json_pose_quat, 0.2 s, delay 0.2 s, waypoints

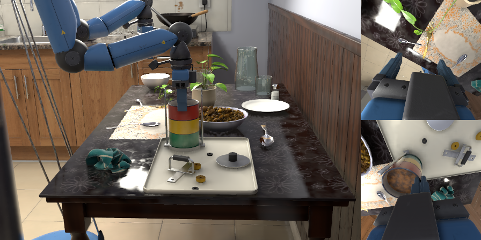R 471 -255 155, 0 0 -100, -40 -92 0, 5. L 515 344 233, 0 0 -100, 0 -100 0, 94. Base. Camera 45 -1526 525, 30 91 -29, 95 -32 -3
{"right": {"position": [0.471, -0.255, 0.155], "rotation": [0.001, -0.979, 0.202, -0.002], "gripper": 0.005}, "left": {"position": [0.515, 0.344, 0.233], "rotation": [0.000, 1.000, 0.000, 0.000], "gripper": 0.094}, "base": [0.000, 0.000, 0.000]}

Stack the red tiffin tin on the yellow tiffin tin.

{"right": {"position": [0.471, -0.256, 0.155], "rotation": [0.002, -0.979, 0.202, -0.002], "gripper": 0.044}, "left": {"position": [0.515, 0.343, 0.234]}, "base": [-0.001, 0.000, 0.000]}
